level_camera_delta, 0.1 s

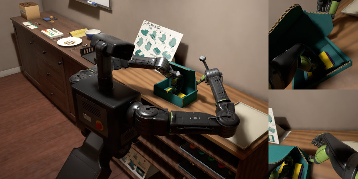R 372 743 1374, -40 71 58, 82 0 57, 45, tips 14 19 124, 21 79 125, 4 78 126, -12 78 122, -27 81 109. L 242 821 1422, 5 100 4, -76 7 -64, 18, tips 15 -31 124, 21 -63 126, 4 -63 126, -13 -64 122, -27 -66 109. Base. Camera 878, 0 50 87, 100 1 0

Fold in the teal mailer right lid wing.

R481500510500484500502t501496500i500498500m500498500r500499500l500499500 L499512500500500501505t502506501i500500500m500500499l500500500 B500500500
